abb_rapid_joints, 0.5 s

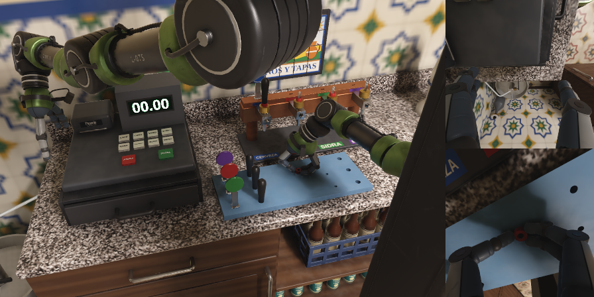R joints -11 7 81 38 -68 112, 522 -67 922, 1 3 -100, -35 -94 -3, 14, tips 0 -16 129, 12 15 130, -12 15 130. L joints 35 63 24 -28 -116 -48, 580 627 1149, 0 0 -100, -99 12 0, 126, tips 0 75 145, 12 -74 147, -12 -74 147. Torso joints 825. Base. Camera -289 327 1687, 79 -15 -60, -21 -98 -4
T_ROB_R: MoveAbsJ [-11.0,6.5,80.7,38.0,-67.6,112.4], vmax, fine, tool0;
T_ROB_R: g_MoveTo 13.6;
T_ROB_R: Set_thumb [0.0,-16.0,128.8];
T_ROB_R: Set_index [11.5,14.9,130.5];
T_ROB_R: Set_middle [-11.5,14.6,130.4];
T_ROB_L: MoveAbsJ [35.0,63.1,23.8,-28.5,-115.8,-47.8], vmax, fine, tool0;
T_ROB_L: g_MoveTo 126.1;
T_ROB_L: Set_thumb [0.0,75.2,145.4];
T_ROB_L: Set_index [11.5,-74.1,146.5];
T_ROB_L: Set_middle [-11.5,-74.1,146.5];
Set_torso [824.6];
Set_base [0.0,0.0,0.0];

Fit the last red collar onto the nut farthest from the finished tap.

T_ROB_R: MoveAbsJ [-7.4,7.0,86.4,37.3,-74.6,113.4], vmax, fine, tool0;
T_ROB_R: g_MoveTo 10.3;
T_ROB_R: Set_thumb [0.0,-14.7,128.4];
T_ROB_R: Set_index [11.5,13.9,130.0];
T_ROB_R: Set_middle [-11.5,13.5,129.8];
T_ROB_L: MoveAbsJ [35.0,63.0,24.0,-28.5,-115.9,-47.9], vmax, fine, tool0;
